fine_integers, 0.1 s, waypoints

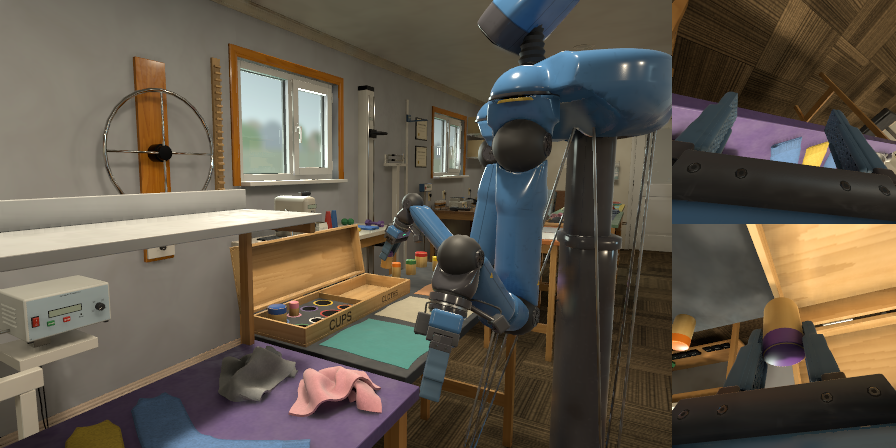R 438 -401 132, 42 -19 -89, 41 91 0, 39. L 252 539 94, 20 37 -91, -4 93 37, 94. Base. Camera 236 1239 441, 23 -97 -12, -97 -23 -1
43835,-40099,13162,5571,26069,-1399,3909,25165,53914,9387,25,28843,5638,9400,0,0,0

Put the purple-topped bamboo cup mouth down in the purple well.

47380,-32006,13101,2822,26459,-665,3163,25152,53892,9421,-52,28821,5574,9400,35,-8,1
